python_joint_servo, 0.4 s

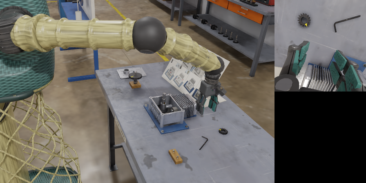R joints 101 34 49 75 -70 -60 -66, 888 -299 988, -1 0 -100, -99 -13 1, 60. Torso joints 844. Base. Camera 260 -1306 1757, 22 83 -52, 97 -25 3
arm.servo_j([1.758, 0.594, 0.852, 1.302, -1.214, -1.044, -1.151])
arm.gripper.move(0.060)
torso.move(0.844)
base.move(0.000, 0.000, 0.000)

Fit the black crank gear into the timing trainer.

arm.servo_j([1.664, 0.516, 0.838, 1.042, -1.114, -1.043, -0.791])
torso.move(0.846)
